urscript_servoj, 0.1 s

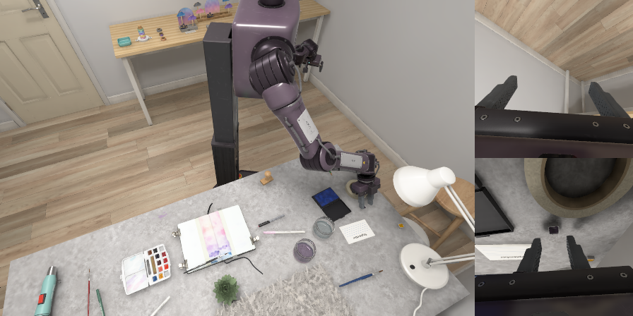R joints 35 18 -62 50 -23 -63 129, 553 -235 787, 26 -43 -87, 85 52 0, 38. L joints -32 6 25 121 25 -69 31, 305 518 978, 22 52 -82, -94 34 -4, 110. Torso joints 900. Base. Camera 62 -804 1776, -9 61 -79, 99 13 -1
servoj([0.6067, 0.3096, -1.0781, 0.8649, -0.4002, -1.1020, 2.2557]) # right
rq_move(167) # right
servoj([-0.5512, 0.1125, 0.4368, 2.1110, 0.4323, -1.2076, 0.5337]) # left
rq_move(0) # left
set_torso([0.900])
set_base([0.000, 0.000, 0.0000])

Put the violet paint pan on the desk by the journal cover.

servoj([0.6149, 0.2833, -1.1087, 0.8007, -0.3663, -1.0543, 2.2332]) # right
rq_move(181) # right
